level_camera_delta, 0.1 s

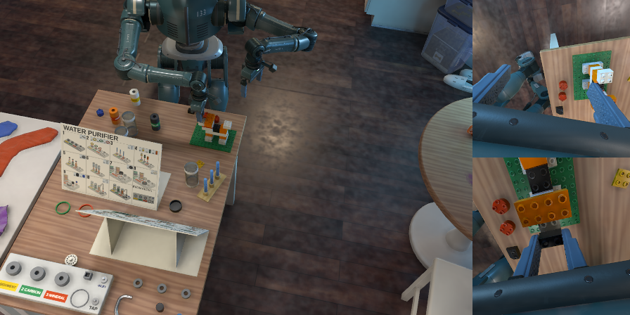R -102 1432 1252, 1 100 0, -23 0 -97, 31. L 114 1325 1335, 0 100 0, -55 0 -83, 110. Base. Camera 1567, 3 81 59, 100 -4 0

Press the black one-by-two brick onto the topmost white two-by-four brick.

R501501500500500500469 B500500500
